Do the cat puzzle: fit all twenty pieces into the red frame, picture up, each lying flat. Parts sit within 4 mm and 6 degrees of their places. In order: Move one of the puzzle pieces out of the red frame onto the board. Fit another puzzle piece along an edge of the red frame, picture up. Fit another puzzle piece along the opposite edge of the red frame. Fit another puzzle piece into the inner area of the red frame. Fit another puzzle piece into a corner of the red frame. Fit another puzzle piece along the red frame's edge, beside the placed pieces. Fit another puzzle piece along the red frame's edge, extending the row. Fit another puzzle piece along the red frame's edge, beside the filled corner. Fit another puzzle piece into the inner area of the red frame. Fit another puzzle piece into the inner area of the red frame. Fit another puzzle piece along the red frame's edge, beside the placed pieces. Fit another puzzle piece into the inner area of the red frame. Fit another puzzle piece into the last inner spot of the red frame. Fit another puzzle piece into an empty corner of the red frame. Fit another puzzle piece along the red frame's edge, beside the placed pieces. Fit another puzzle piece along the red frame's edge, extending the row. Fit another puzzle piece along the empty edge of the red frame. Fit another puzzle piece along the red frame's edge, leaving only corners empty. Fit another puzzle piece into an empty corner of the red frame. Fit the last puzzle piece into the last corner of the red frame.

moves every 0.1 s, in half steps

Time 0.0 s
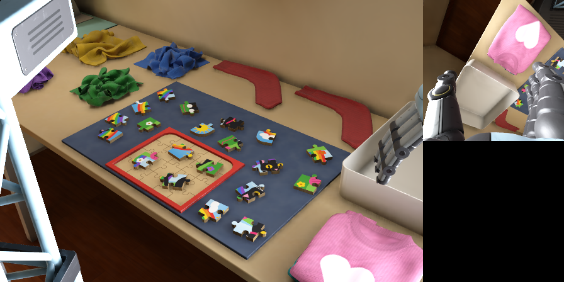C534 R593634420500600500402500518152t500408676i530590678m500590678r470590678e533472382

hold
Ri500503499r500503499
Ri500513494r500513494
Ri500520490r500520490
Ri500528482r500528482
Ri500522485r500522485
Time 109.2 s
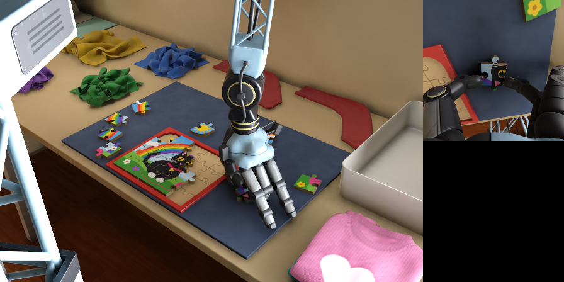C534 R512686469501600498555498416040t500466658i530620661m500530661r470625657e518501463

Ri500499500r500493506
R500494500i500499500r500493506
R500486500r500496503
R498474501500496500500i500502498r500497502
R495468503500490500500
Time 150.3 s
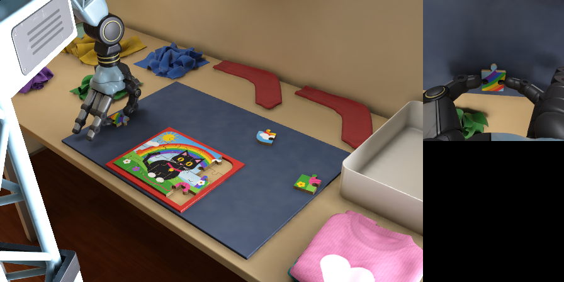C534 R423686555499600499437498422044t500465658i530624657m500532661r470625657e391515512

Rm500495500
Rt500504500m500495500
Rt500502499m500498499
Rt500503499i500498502m500498499r500497502
R500500500i500496503r500496504
R500494500i500495504r500494505
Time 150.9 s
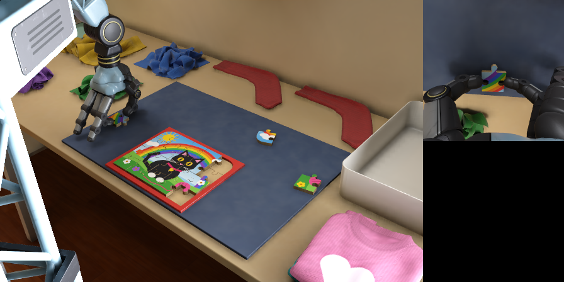C534 R423686555499600499437498422040t500467658i530621660m500531661r470622659e391515513

R500488500500502500500t500502499i500496503m500497499r500493506
R503476497500506500500i500494504r500495504e500474498
R508466492500510500500i500494505r500496503e500466498
R519464482500524500500e508464500
R530472470500540500500e514470501
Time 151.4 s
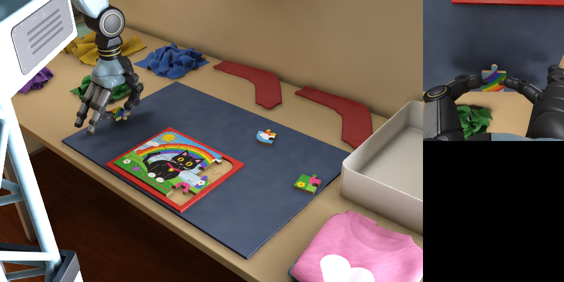C534 R426679552499600499427498431040t500467658i530615665m500531661r470615665e391508512

R543484457500558500500i500499501r500498501e524472502
R556490448500574500500i500501499e534480504
R562494439498584500500e538484505
R565496436498588500500e546484505
R566500434500590500500i500499500e554486505
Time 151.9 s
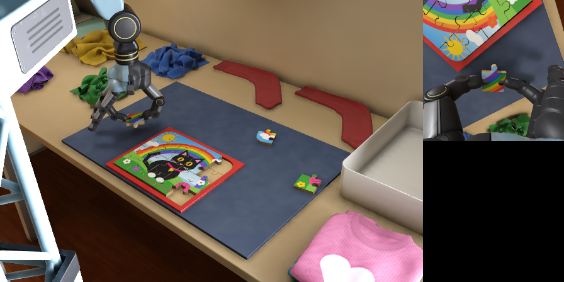C534 R441677537499600500400499495040t500467658i530615665m500531661r470613666e401502513

R566502434500590500500
R566500434500588500500
R566498434500588500500
R566498434500590500500
R566500434500590500500
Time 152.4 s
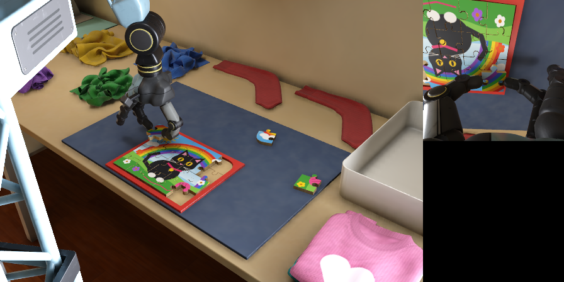C534 R458677520499600502429498570040t500467658i530613666m500531661r470613666e417499514

R566502434498588500500
R566500434498588500500
R566500434500590500500
R566500434500590500500
R565500436500588500500
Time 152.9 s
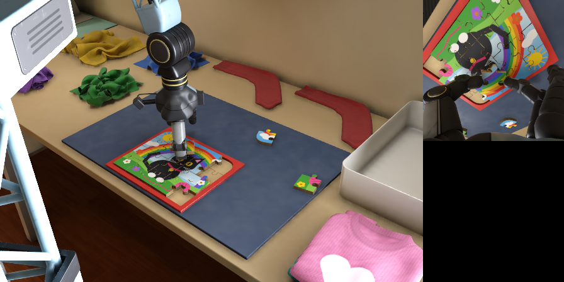C534 R475678503501600501503499600040t500467658i530613666m500531661r470613666e440498512

R565500436500588500500e596494476
R558506440502582500500
R552512447500572500500
R541518459500554500500
R529518472500538500500
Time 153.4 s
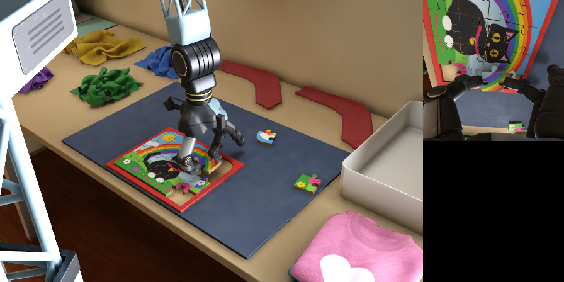C534 R488680490501600501562498579040t500467658i530613666m500531661r470613666e463498505

R514514485500522500500
R506506493
R500502498
R500500500500500500500
hold
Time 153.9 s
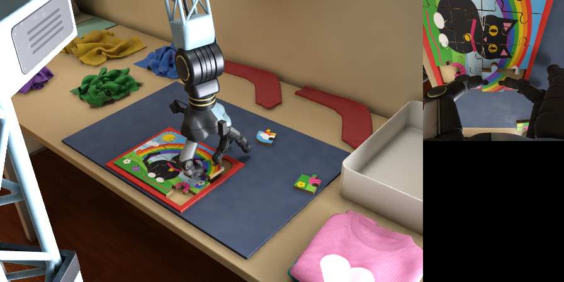C534 R490682489501600501567499574040t500467658i530613666m500531661r470613666e467500504

hold
hold
R498504500500500498500
R498508501
R498510501500500498500
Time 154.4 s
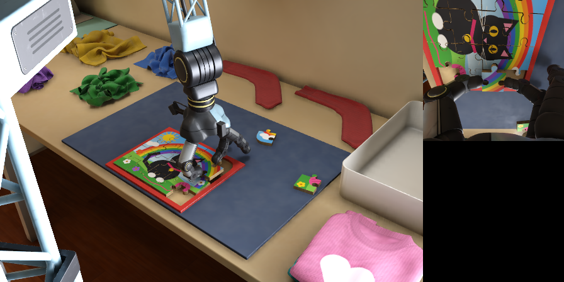C534 R489683489502600501567498574040t500467658i530613666m500531661r470613666e465501505

R500508500
R500508498
R500508500m500498499
R500508500t500501500m500499500
R500506500t500499500m500501500
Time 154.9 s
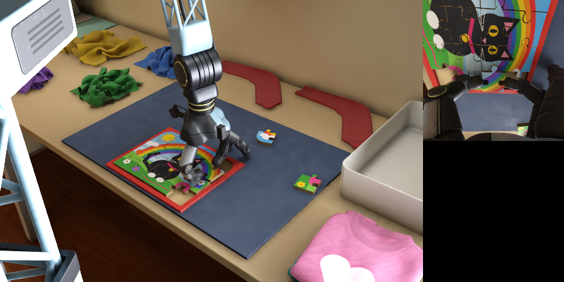C534 R489685489502600501567497574040t500467658i530613666m500531661r470613666e464504505

R500504500
Rt500498500m500502500
Rt500497500i500505497m500503500r500505497
Rt500497500i500506496r500506496
hold
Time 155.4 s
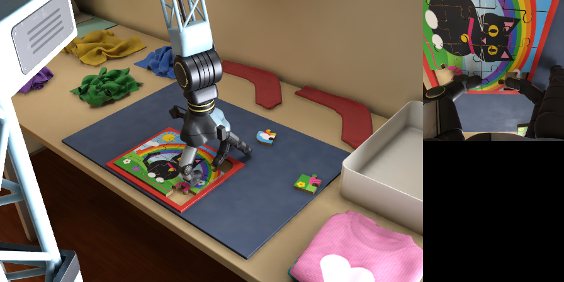C534 R489685489502600501567497574046t500465658i530618662m500534661r470619662e464504505

Ri500503497r500503497
R500498498i500504497
R500492498i500505496r500503497
R500486500
R503478505500504500500i500502498e503476495
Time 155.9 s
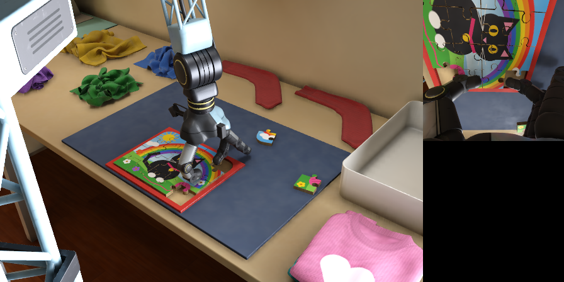C534 R489683489502600501568497574047t500464658i530624658m500534661r470615665e464503505

R508474510500508500500r500506495
R521474522500518500500r500506495
R534478531500530500500i500503497
R544486540500536502500r500505496e608470438
R545494542500538502500r500505496e616480428
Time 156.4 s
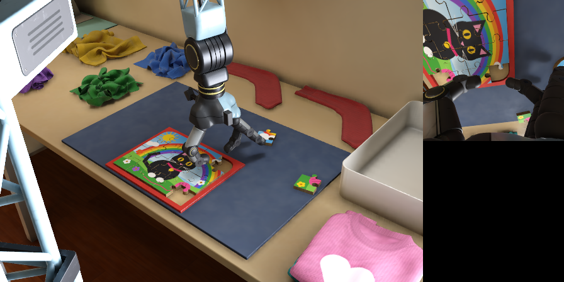C534 R497678496502600500582498557047t500464658i530622659m500534661r470618663e478494497

R549496545502540500500r500505496e611492424
R559496555502548500500r500505495e603504424
R568498566502560500500e589516431
R576500576502566500500r500504496e571532445
R578500577502568500500e548538464
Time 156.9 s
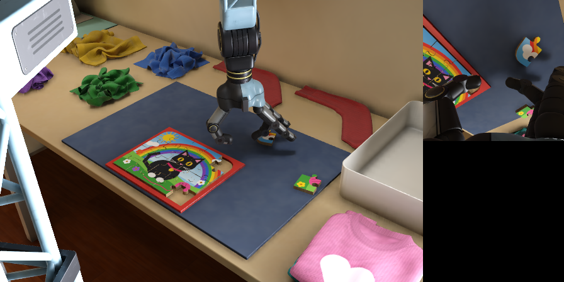C534 R514678513502600500600498509047t500464658i530623659m500534661r470621661e503497479

R573504573502564500500e530540478
R566508566502558500500
R552514550500544500500r500505496
R539514536500532498500
R520512521502518499500r500503497
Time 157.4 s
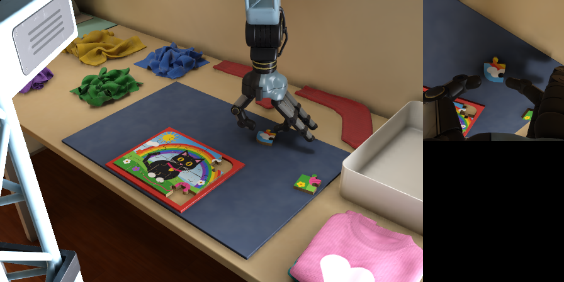C534 R528680526501600498594498467047t500464658i530623659m500534661r470625657e508508476

R508506510502508499500
R504502501
hold
hold
R500510500
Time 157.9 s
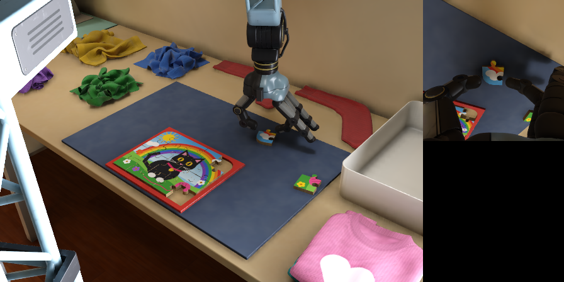C534 R528681527502600499594498465047t500464658i530623659m500534661r470625657e508509476

R502520499
R502524499
R502522500t500501500i500502498m500499500
R498516500t500504500m500496500
R498510500
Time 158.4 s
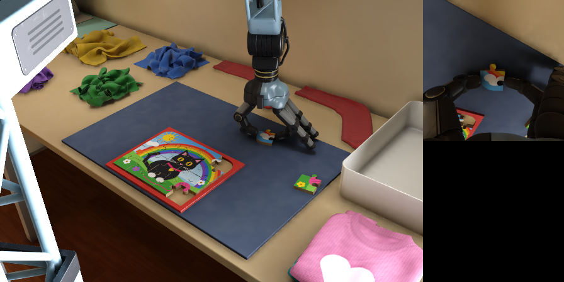C534 R529686527502600499594498466044t500465658i530622660m500532661r470625657e508514477

Rm500496500
Rt500504500m500495500
Rt500503499i500502498m500497498r500498502
Ri500499500r500494505
Ri500499501r500493506
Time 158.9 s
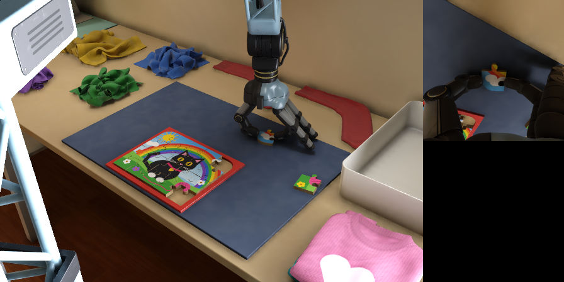C534 R529686527502600499594498466041t500467658i530619662m500531660r470622659e507515477

R500496500t500502499i500499501m500497499r500493506
R500488500r500494505
R498474500500496500500
R495464497500490500500
R488464489500474500500e509464488
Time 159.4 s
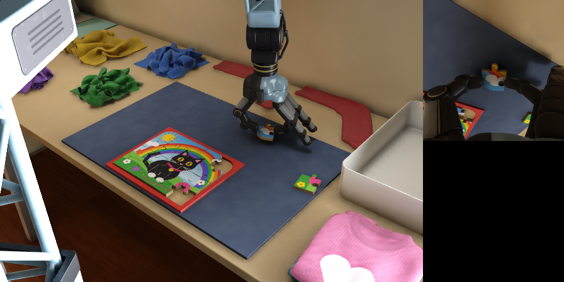C534 R528681526502600500596498470041t500467658i530619662m500531660r470615665e507510476

R484472482500456500500e512468484
R476482473500436500500e512474484
R468490470500420500500i500499501e515480481
R463494464498408500500e518484478
R464498462498404501500e518488478
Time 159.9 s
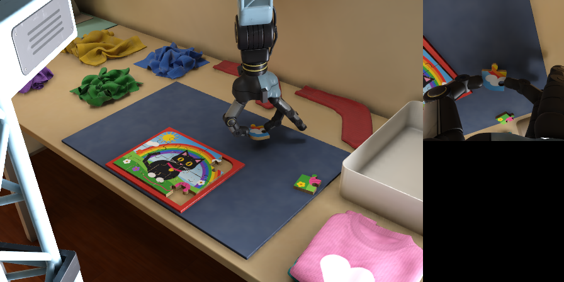C534 R521677519503600501593497537041t500467658i530618663m500531660r470615665e510502472

R462500460500404502500e515486479
R460500461500402502500e515488479
R461500464500402500500e515490479
R462500462500402500500
R462500462500402502500
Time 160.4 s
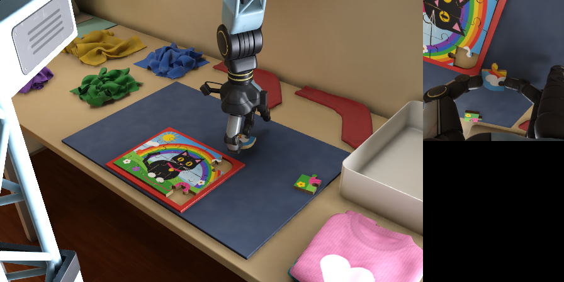C534 R511677509501600503529497596041t500467658i530618663m500531660r470615665e513499468

R462500462498402501500e510494486
R462500462498404500500e507492489
R462502462500404500500
R465508465500412502500
R471514468498422501500
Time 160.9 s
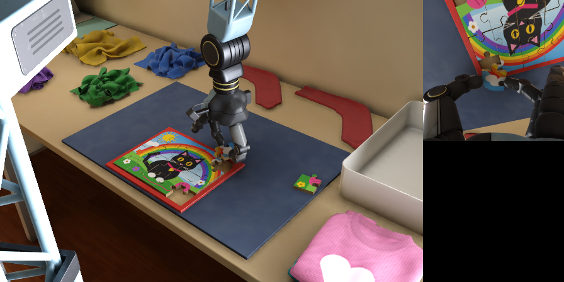C534 R501678499498600502447497585041t500467658i530618663m500531660r470615665e514498467

R477518476498440500500
R481518483500458500500
R488514491500478500500
R497508495500492500500
R500502500500498500500
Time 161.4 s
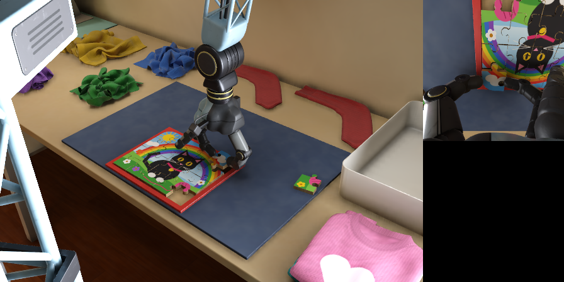C534 R498682496498600502426498567041t500467658i530618663m500531660r470615665e512500470

R500500500
hold
hold
hold
R502504500500500498500
R502508500503498495500
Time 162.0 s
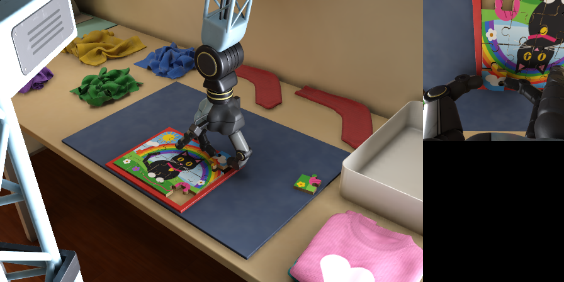C534 R498682496499600502426498567041t500467658i530618663m500531660r470615665e512500470

R502510500
R502508500
R501508502
R498508500m500498499
R498506500t500501500m500499500
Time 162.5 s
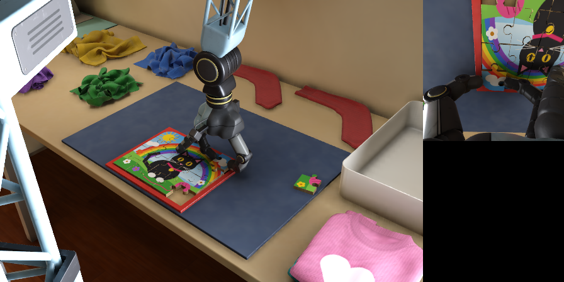C534 R499685496501600503425498566041t500467658i530618663m500531660r470615665e514503468

R500504500t500499500m500501500
hold
Rt500498500m500502500
Rt500498500m500502500
Rt500497500m500502500
hold
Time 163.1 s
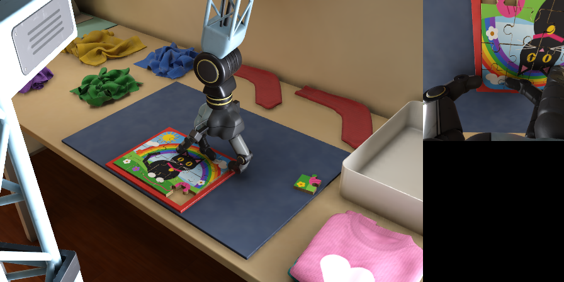C534 R499685496500600503425498566046t500465658i530618663m500534660r470615665e514504468

hold
R500494500
R500486498
R503478497500504500500i500501499r500502499
R512474495500510500500i500504497r500506495
R529474491500524500500i500505495r500507494
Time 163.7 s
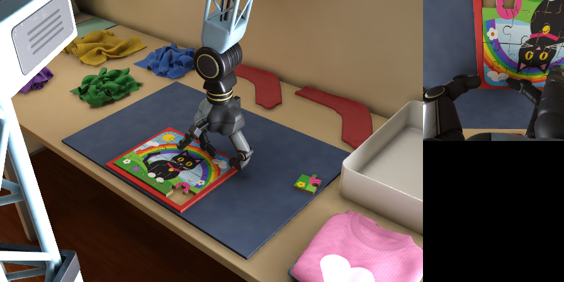C534 R500681496501600503427498569047t500464658i530618663m500534660r470617664e514500467

R543478484498538501500r500507494
R564486474498554501500i500504496
R580490468500566500500i500503497r500503497e535494449
R592496461500576500500e551502426
R596498460500580502500
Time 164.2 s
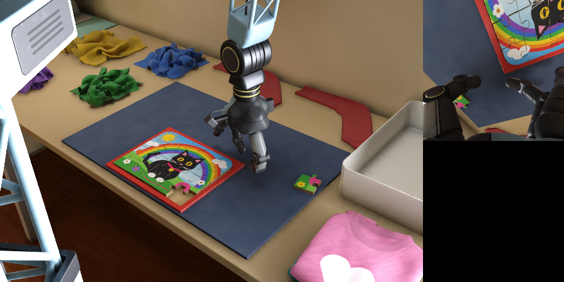C534 R517678489501600502470499595047t500464658i530624657m500534660r470623658e521497456

R598500462500582502500r500501499
R595502464502580500500e544516422
R591506465502574500500e535516432
R580510466502566500500e528520443
R561514476500550500500
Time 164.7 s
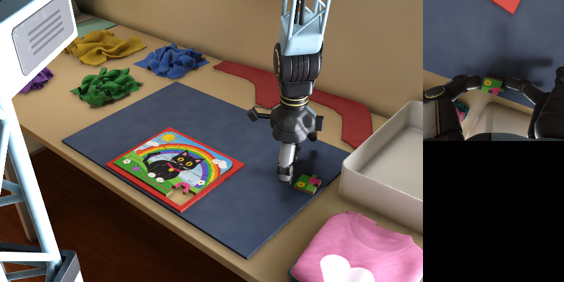C534 R539678481501600502533498594047t500464658i530624657m500534660r470624657e532502437

R543514484500534500500
R522510493500518500500
R507504496500508498500
R502500500500502498500
hold
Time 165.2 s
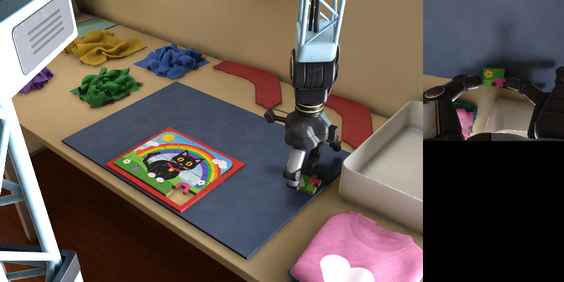C534 R547681477501600501554498584047t500464658i530624657m500534660r470624657e533504434

hold
hold
hold
R500510500
R502520499
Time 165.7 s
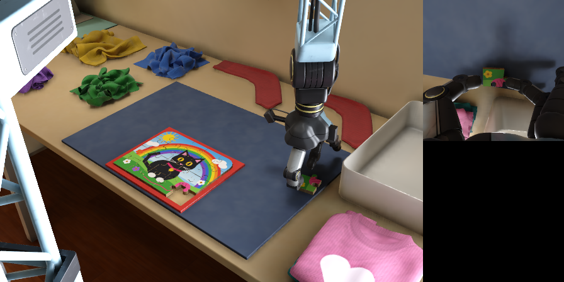C534 R547681477501600501554498584047t500464658i530624657m500534660r470624657e533505434

R502524499
R502522500t500501500m500498500
R498516500t500504500m500495500
R500510500m500495500
Rm500495500
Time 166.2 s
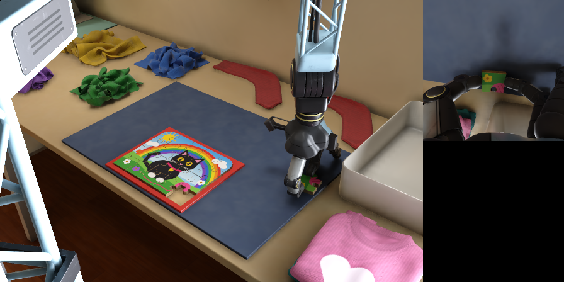C534 R547686477501600501554498584041t500466658i530624657m500530660r470624657e534509435

Rm500499500
Rt500503499i500498502m500498499r500498502
Ri500497503r500496504
Ri500496504r500494505
R500496500i500494505r500493506
R498488500i500493506r500494505
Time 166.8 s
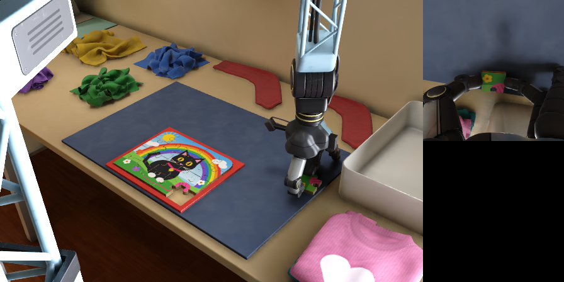C534 R547686477501600501554498584041t500467658i530620661m500531660r470619662e534509435

R494474501500498500500i500493505r500495504
R484464498500492500500
R464466495500482500500e492460508
R446472493500472500500e484458525
R428482491500462502500
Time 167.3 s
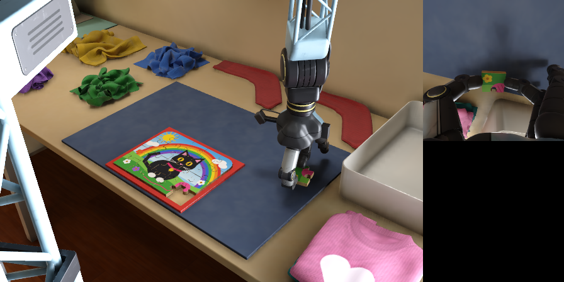C534 R541679476501600502543498590041t500467658i530613666m500531660r470614666e531500438

R420488491498456500500
R422496489498458500500e453474581
R434498494500466500500e469484550
R447500491500472502500e493498511
R453500491500474502500e513506479
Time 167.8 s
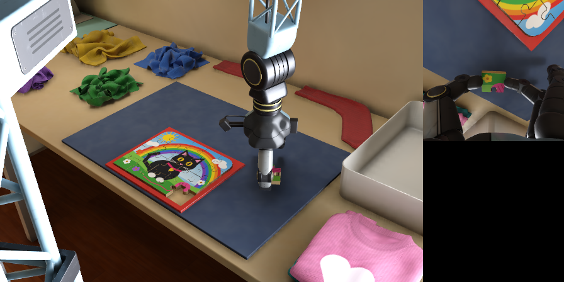C534 R523677474500600502511498599041t500467658i530613666m500531660r470614666e523494452

R452502493498476501500e524510463
R450500494500476500500e524514459
R428500491500462500500e521516466
R400500488500446500500e513520482
R380500487500436500500e504524501
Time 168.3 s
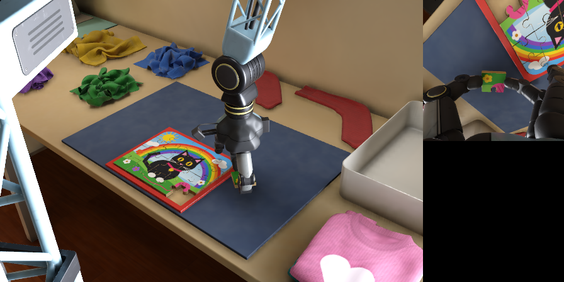C534 R509677472500600501484499599041t500467658i530613666m500531660r470614666e528498444

R376500486500434500500e492522523
R382506486500438502500e485528537
R392512486500442502500e481534545
R414518489500454500500e481536543
R436520491500466500500
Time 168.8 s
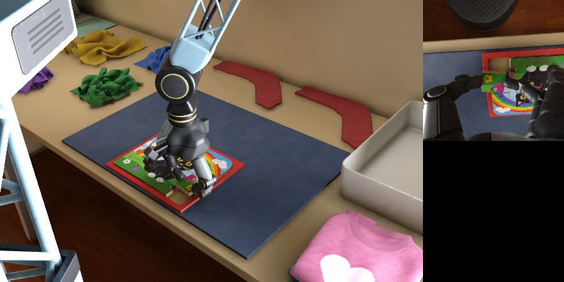C534 R477679469499600501432498573041t500467658i530613666m500531660r470614666e525505452

R465516493500482502500
R484508498500492502500
hold
hold
hold
